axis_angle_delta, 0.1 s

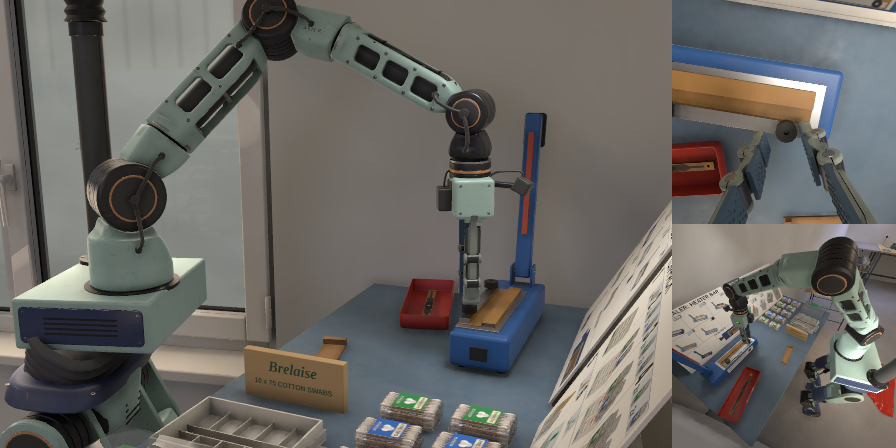R 570 68 121, 2 3 -100, 11 -99 -3, 36. Base. Camera 512 -1081 463, -13 97 -20, 99 13 -1

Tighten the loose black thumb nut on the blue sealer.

position: -0.8 0.2 2.8; rotation: 0.53 -0.29 0.80 18.8; gripper: 7.5
base: 0.0 0.0 0.0
